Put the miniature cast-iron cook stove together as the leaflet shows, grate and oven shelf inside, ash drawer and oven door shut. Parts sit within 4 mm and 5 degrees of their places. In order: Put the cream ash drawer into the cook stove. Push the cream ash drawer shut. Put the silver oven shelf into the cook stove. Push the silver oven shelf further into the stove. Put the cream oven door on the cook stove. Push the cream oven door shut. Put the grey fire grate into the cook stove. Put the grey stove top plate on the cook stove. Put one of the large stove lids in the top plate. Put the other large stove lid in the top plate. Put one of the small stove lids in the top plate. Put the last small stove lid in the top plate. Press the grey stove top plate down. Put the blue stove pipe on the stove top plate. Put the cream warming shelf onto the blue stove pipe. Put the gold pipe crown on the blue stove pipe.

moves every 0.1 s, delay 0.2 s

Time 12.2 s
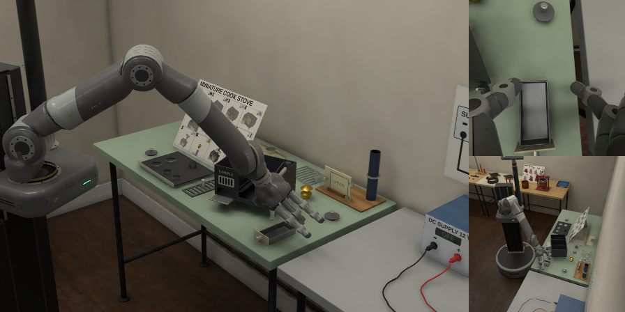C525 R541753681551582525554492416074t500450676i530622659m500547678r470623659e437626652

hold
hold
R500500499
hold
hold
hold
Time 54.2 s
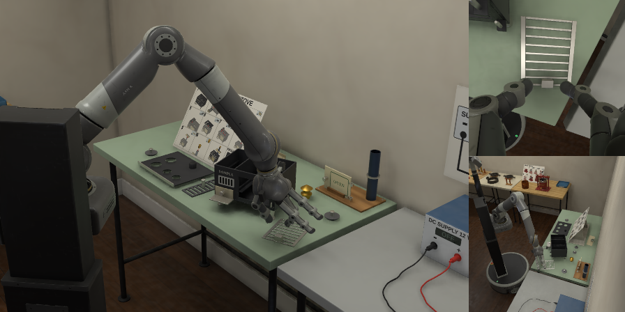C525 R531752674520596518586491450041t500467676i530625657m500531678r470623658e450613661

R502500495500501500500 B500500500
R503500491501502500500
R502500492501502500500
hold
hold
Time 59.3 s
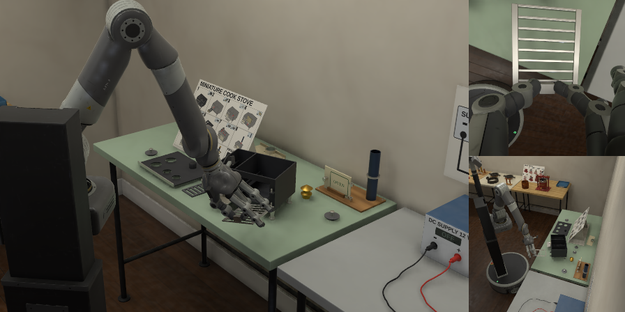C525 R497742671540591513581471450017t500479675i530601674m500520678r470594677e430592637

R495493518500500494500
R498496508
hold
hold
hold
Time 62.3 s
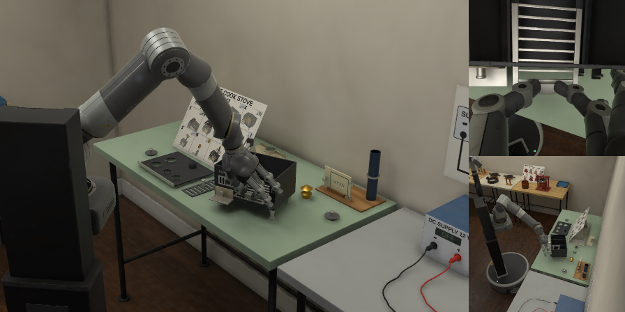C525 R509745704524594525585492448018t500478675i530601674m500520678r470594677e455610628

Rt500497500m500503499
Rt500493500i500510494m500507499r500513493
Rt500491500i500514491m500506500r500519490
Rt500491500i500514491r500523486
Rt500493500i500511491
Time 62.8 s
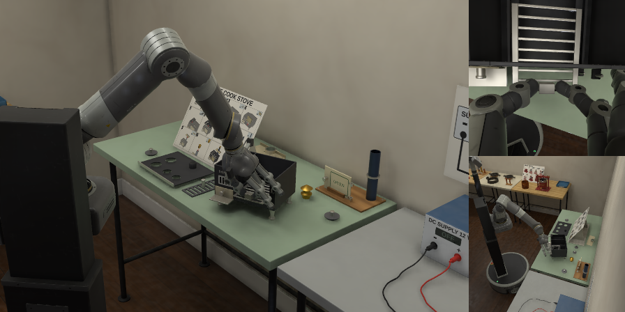C525 R509745704524594526585492448032t500472675i530608670m500527678r470605672e455610628

Rt500495501i500510492r500511491
R499495499i500505496r500506495
R498490497i500509492r500505496
R495491491t500503500i500505496r500503497
R491496485t500504500i500503497
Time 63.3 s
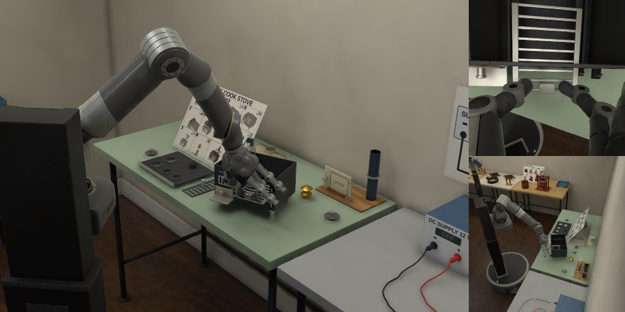C525 R509744704525593526585492448040t500465676i530620661m500528678r470622660e454609627

R491500483502500500500r500503497
R491503484504499499500i500501499r500504496
R495506489506499498500i500504497
R498508495509499497500t500501500r500505496
R499510499510499496500i500502498r500503497
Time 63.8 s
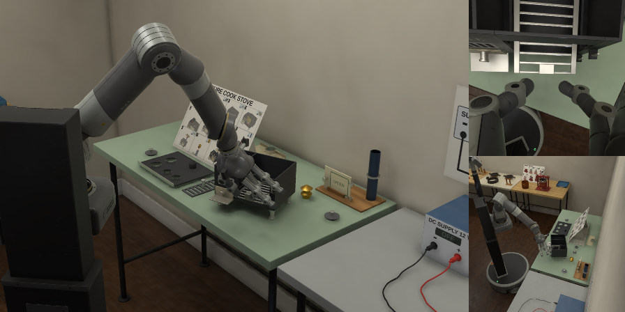C525 R505743697526592530585493448037t500469676i530622660m500528678r470621660e449605622

R499509499510498496500r500503497e490491537
R499507500510498496500r500501499e495496531
R502507498510499496500
R505506503508500496500
R508503511505500497500
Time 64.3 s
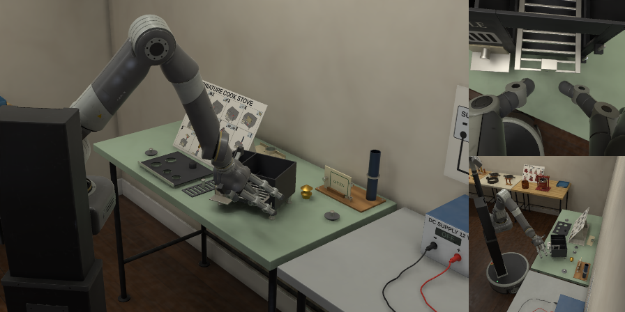C525 R504747696531583547586496450036t500469676i530625657m500528678r470625657e447603636

R509501517
R511501519
R511500520
R510499519
R508499516
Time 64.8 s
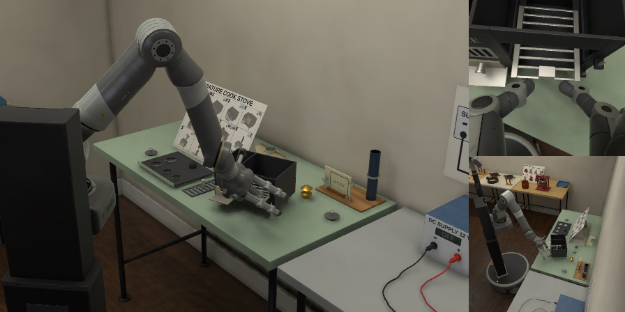C525 R509749704533579552586497450036t500469676i530625657m500528678r470625657e451607641

R507499511
R504500506
hold
hold
R494496489e496495489
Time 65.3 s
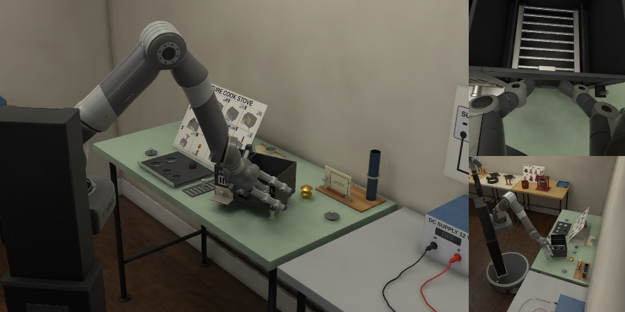C525 R513749710533579552586497450036t500469676i530625657m500529678r470625657e452608643

R488492479e491489483
R486489474e488486483
R487488478e487487484
R492486487e487488485
R497484495e489490487
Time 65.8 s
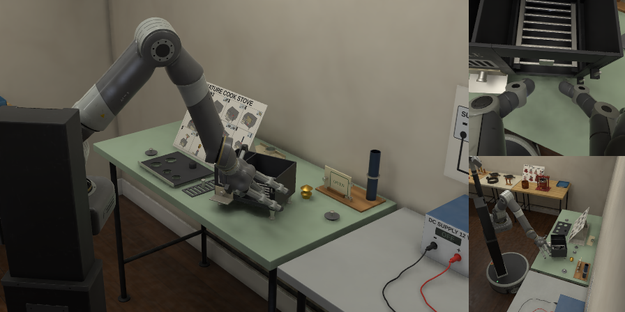C525 R508745701534579552586496450036t500469676i530625657m500529678r470625657e447603636

R499489499e494495491
Re499499496
hold
hold
hold
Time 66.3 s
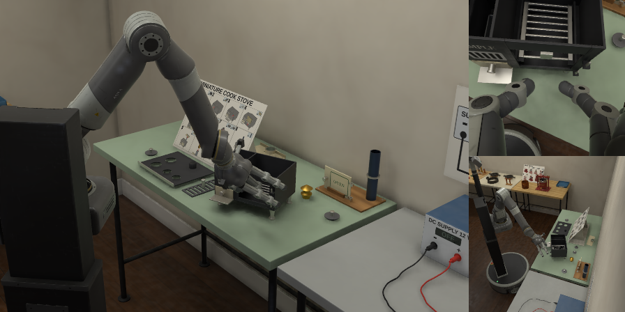C525 R506740699533579552586497450036t500469676i530625657m500529678r470625657e444600633

Rt500491503i500495504m500509503r500495504
Rt500471506i500484512m500523504r500484512
Rt500451503i500474517m500546503r500474517
Rt500447498i500472517m500548499r500472517
Rt500464495i500480511m500534496r500480511
Rt500481495m500521495
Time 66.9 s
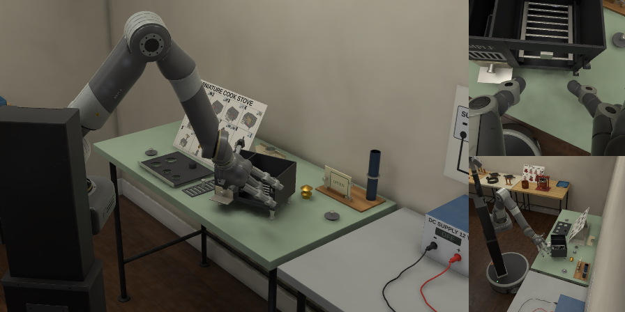C525 R506740699533579552586497450101t500437682i530606670m500561683r470606670e444600632

Rt500491496m500510497r500495502
hold
Rt500501498i500495500m500496499r500495500
R501496499500501502500t500510499i500487500m500488500r500488500
R504491499500503504500t500511500r500489500
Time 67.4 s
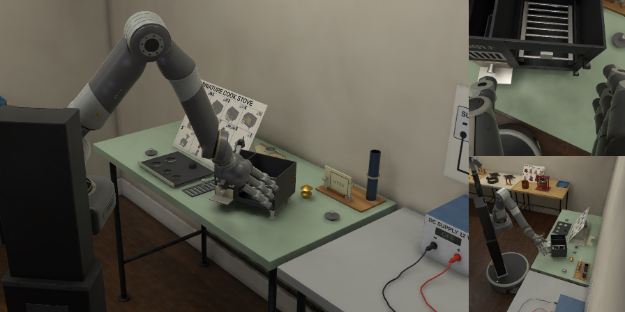C525 R506740699533579552586497450152t500409676i530590678m500589678r470589678e444600632

R505488498500504504500t500510499i500490499m500489499r500489499e497498484
R505489498499505504500t500508500i500489500m500489500r500489500e497498487
R506488500499505503500t500507500i500488500m500489500r500489500e494496498
R508486501500505503500t500506500i500488500m500488500r500488500e488491514
R506486503500504504500t500506500i500489500m500488500r500489500e484489525
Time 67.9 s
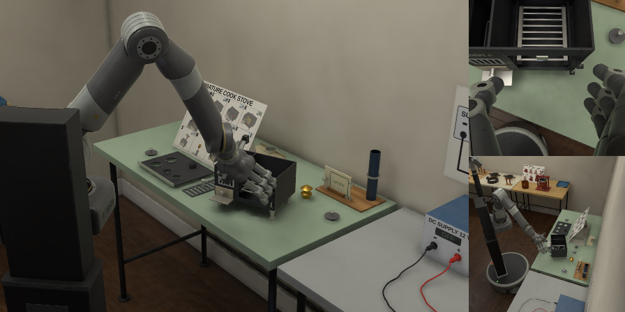C525 R509735698532581549583502444125t500423676i530572678m500571678r470572678e442599626

R505486503499504504500t500507500i500488500m500488500r500489500e483490525
R506485502499505504500t500508499i500488500m500488500r500488500e484492521
R506485501499505504500t500509499i500488500m500488500r500488500e486493517
R509485504499505504500t500510500i500488500m500488500r500488500e489495516
R516483510498508505500t500510500i500488500m500488500r500488500e493499520
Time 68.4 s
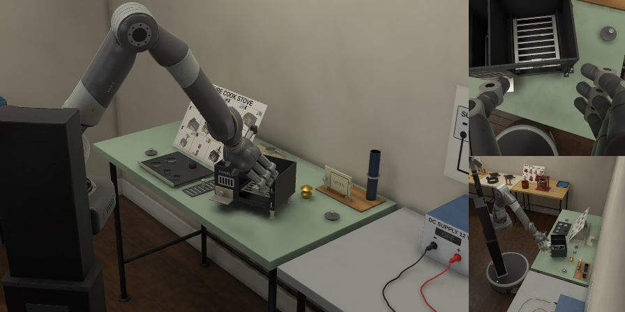C525 R512727699530584546577507437097t500433676i530554678m500553678r470555678e434594638

R523483515498510506500t500511500i500488500m500488500r500488500e498503523
R527483518498510506500t500511500i500488500m500488500r500488500e502506525
R531485521497511507500t500510500i500488500m500488500r500488500e507511530
R535486523497513507500t500512500i500488500m500488500r500488500
R530490520498511505500t500512500i500489500m500490500r500488500
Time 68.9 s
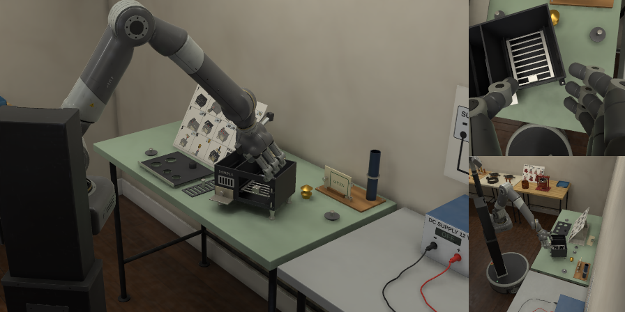C525 R525717707527589538563513424062t500448676i530535678m500534678r470535678e434596650

R521492514499508503500t500512500i500495500m500495500r500494500
R510495506499504501500t500512500i500495500m500496500r500495500
R503498502t500512500m500498500r500498500
R500500501t500513500i500498500
Rt500506498i500496499m500497499r500497499
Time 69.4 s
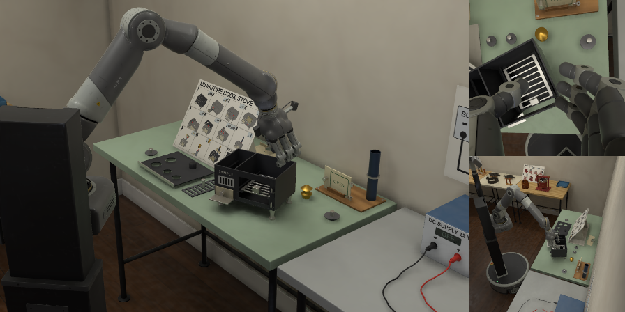C525 R535714713525591532553515416038t500463676i530525678m500524678r470524678e438602660

Rt500503500i500500499m500500499r500500499
Rt500504499i500498500m500498500r500498500
Rt500501500i500502500m500501500r500501500 B505500498
Rt500504499i500499500m500499500r500498500 B515500494
Rt500509498i500496499m500496499r500496499 B527500489
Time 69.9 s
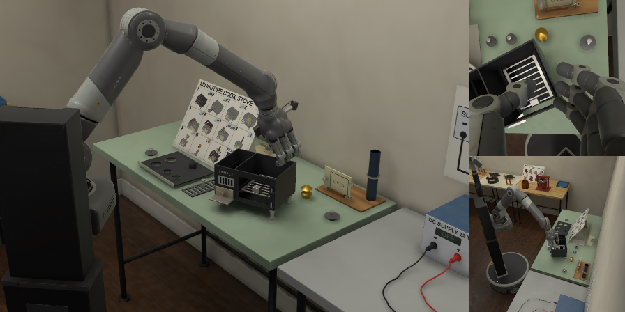C525 R535714713526591532552515416026t500473675i530522678m500522678r470522678e438602660

Rt500501500i500499500m500500501r500501500 B538499484
Rt500499501i500502500m500502500 B547499480
Ri500503501m500503501 B555499479
R500500501 B560499477
B563499474
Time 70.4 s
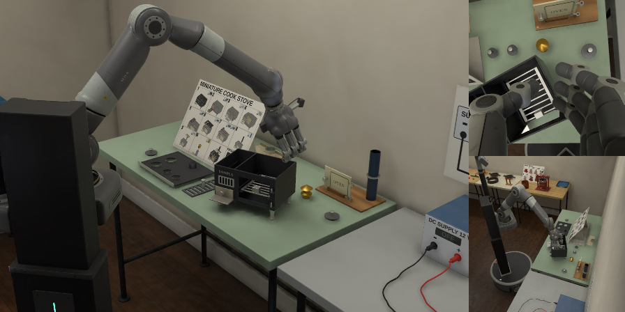C525 R545714725528591531547515413024t500475675i530523678m500523678r470523678e444602678

R501500499 B565498473
B564498473
B561499476
B555499480
B548499480
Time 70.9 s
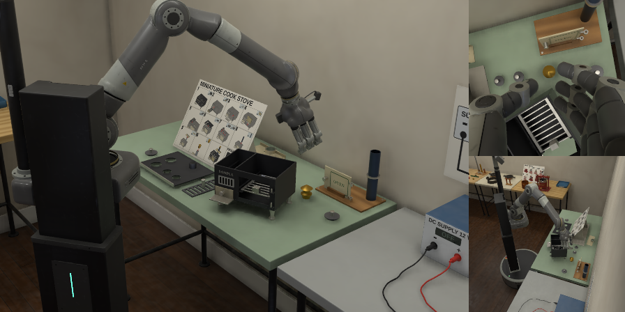C525 R561714743531591527538514409025t500475676i530523678m500523678r470523678e455602706

B538499484
R499500500 B528500489
B517500494
R499499500
R500499498
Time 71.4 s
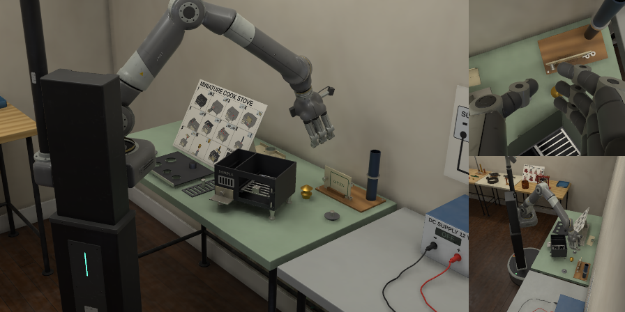C525 R570714753532591526534514407025t500475676i530523678m500523678r470523678e463602721

hold
hold
hold
hold
R503503499499506502500
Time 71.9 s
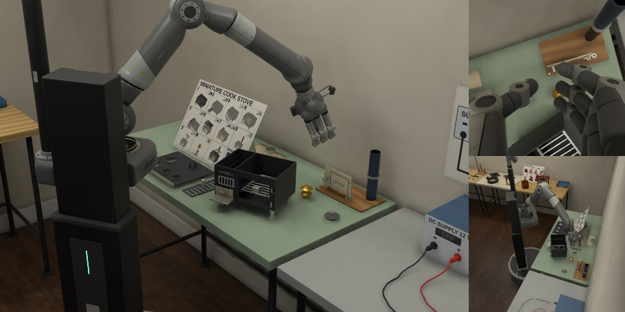C525 R570714753532591526533514407026t500475676i530523678m500523678r470523678e463602721

R506507499499512505500
R510513501498518508500
R513515499497523509500
R514517499496527509500
R514518498495529508500
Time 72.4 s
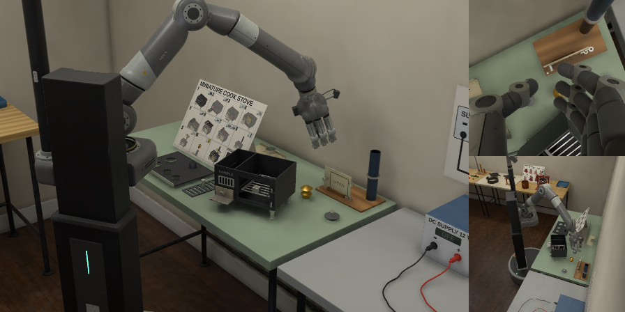C525 R574719751527595515506514401026t500475676i530523678m500523678r470523678e467608730

R514518498494529506500
R515518498493530504500
R515519499492530502500
R514519499492529500500
R513517498493527499500
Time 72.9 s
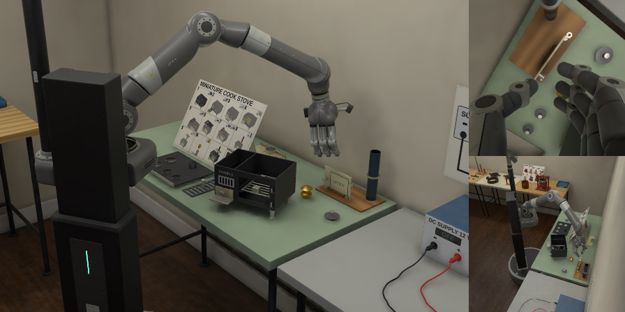C525 R581728750519598494456503410026t500475676i530523678m500523678r470523678e476629748

R512515498493524498500
R510512499494518498500
R506509500496512498500
R503504499498506498500
hold
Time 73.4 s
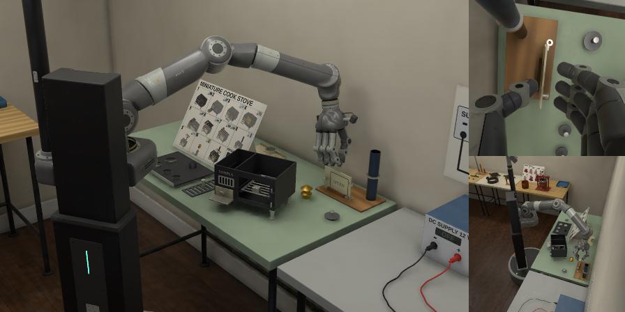C525 R587736749514596475422495438026t500475676i530523678m500523678r470523678e482648754

R500499500500500500500
hold
hold
R501510500
R501521500
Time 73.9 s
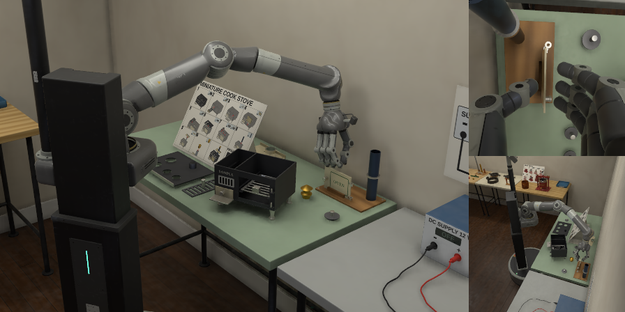C525 R588736749514595473420495441026t500475676i530523678m500523678r470523678e483649754

R501525499
R501522499
R500519499
R500516500
R500509500
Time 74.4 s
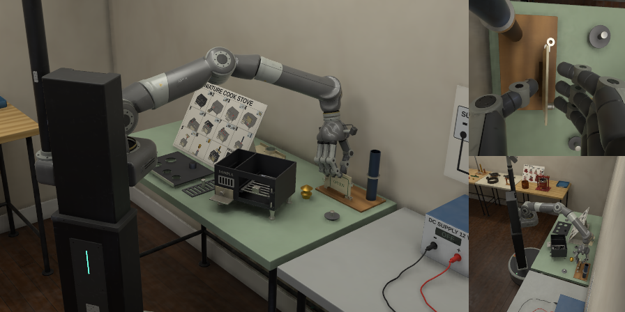C525 R588749748514595473420495441026t500475676i530523678m500523678r470523678e484655754

hold
R500500500
hold
Rt500504500i500495500m500495500r500497500
Rt500505500r500496500
Ri500494500m500494500r500496500
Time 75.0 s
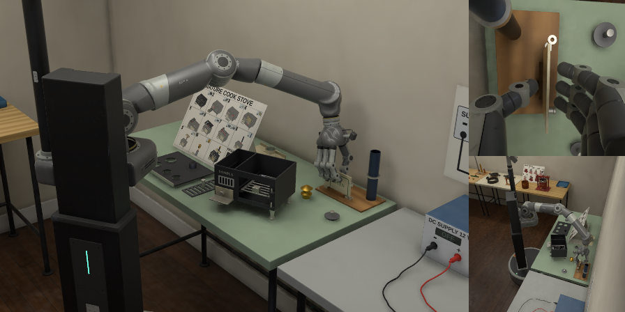C525 R588750748514595473420495440025t500475676i530523678m500523678r470523678e485656754

Rt500505500i500494500m500494500r500496500
Rt500505500i500494500m500494500r500496500
Ri500494499m500494499r500496500
Rt500505500i500494499m500494499r500496500
Rt500504500i500495500m500495500r500496500
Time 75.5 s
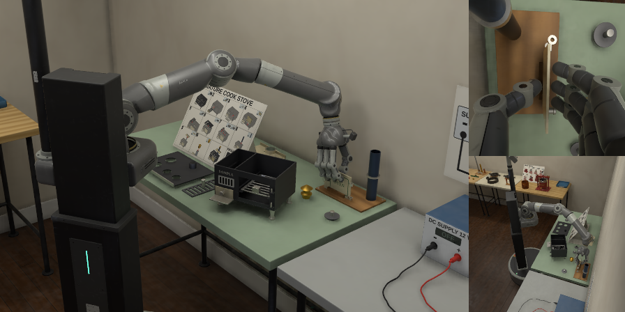C525 R588750748514595473420495440010t500482676i530514678m500514678r470517678e485656754

Rt500504500i500496500m500496500r500496500
Rt500502500i500496500m500496500r500496500
Rt500499500i500500499m500500499r500496500
Ri500501500r500496500
Ri500501500m500501500r500495500
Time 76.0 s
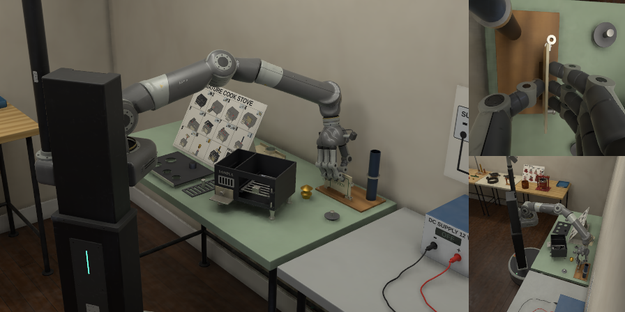C525 R588750748514595473420495440001t500485676i530509678m500509678r470512678e485656754

Rt500511495i500494498m500494498r500496498
Rt500522490i500489496m500488496r500492496
Rt500529485i500485493m500485493r500488493
R500499500t500526486m500486494
R500496500
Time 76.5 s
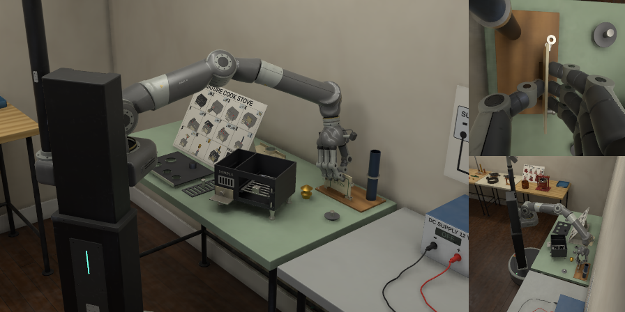C525 R588750748514595473420495440000t500487675i530508677m500508677r470509677e485656754

R500491500m500485494r500487494
R500483500
R499477500
R499475500
R500479500
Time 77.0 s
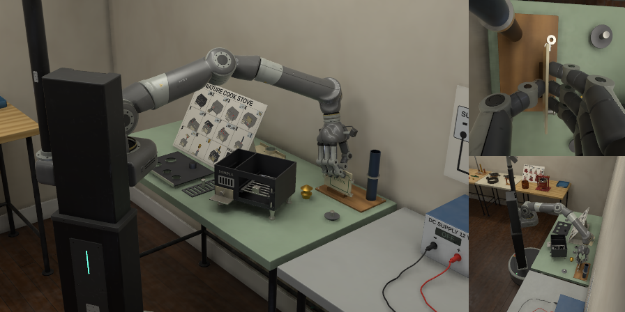C525 R588743748514595473420495440000t500487675i530508677m500508678r470509677e484653754

R500488500
R500496500
hold
hold
hold
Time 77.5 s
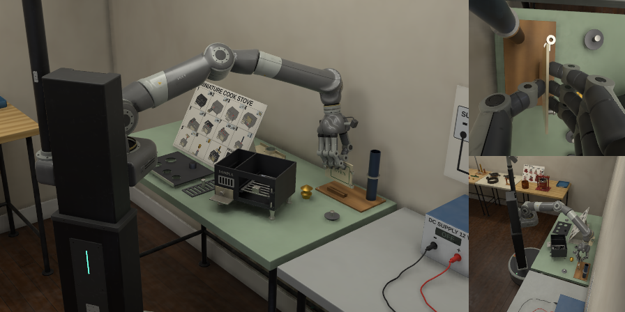C525 R588739748514595473420495440000t500487675i530508677m500508678r470509677e483651754

B492500495
B479500486
R499498496501500500500 B465501477
R500497495 B453501470
B446502466
B443502463
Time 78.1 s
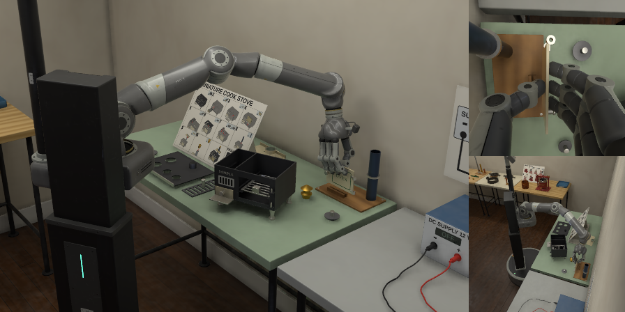C525 R587739728512595472417495445000t500487675i530508677m500508678r470509677e483651735

B443502464
B448501468
B457501473
B470501479
R500500502t500524487i500485493m500484492r500488494 B484500489
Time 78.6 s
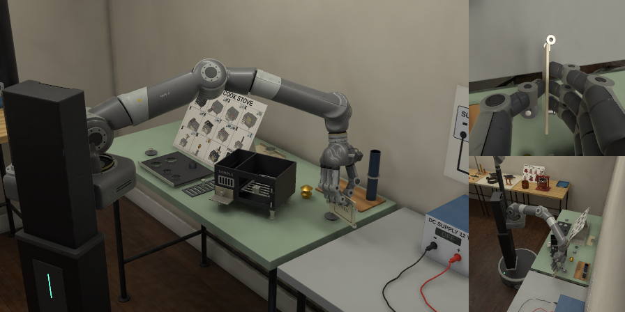C525 R579739675509596472410495456000t500487675i530508677m500508678r470509677e477650698

R500500504
hold
R500499501
hold
hold
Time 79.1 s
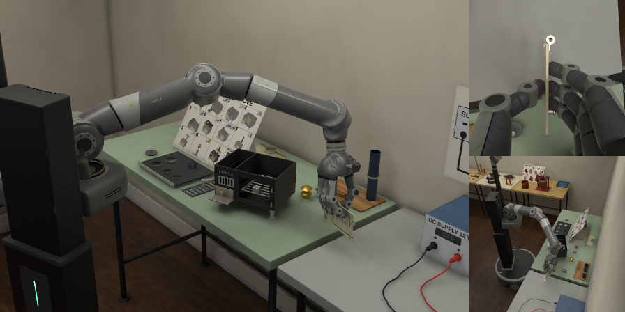C525 R577739666508596471409495458000t500487675i530508677m500508677r470509677e475651693

hold
hold
hold
R493498502500494500500
R484497505500487500500
